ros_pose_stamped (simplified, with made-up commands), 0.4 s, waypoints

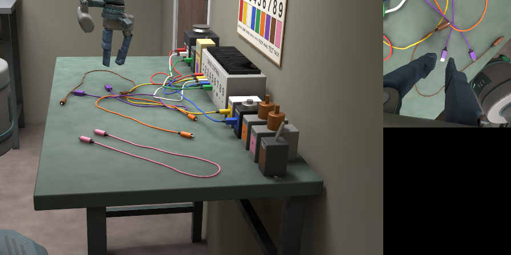R 444 -171 92, -12 1 -99, -99 1 12, 24. Base. Camera -40 -1741 520, 41 84 -36, 90 -43 4
pose: {position: {x: 0.4439, y: -0.1712, z: 0.0919}, orientation: {x: 0.701, y: -0.711, z: -0.042, w: 0.039}}
gripper: {position: 0.0240}
base: {forward: 0.0000, left: 0.0000, turn_left: 0.000}

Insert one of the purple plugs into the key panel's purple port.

pose: {position: {x: 0.4350, y: -0.1756, z: 0.0111}, orientation: {x: 0.702, y: -0.709, z: -0.042, w: 0.044}}
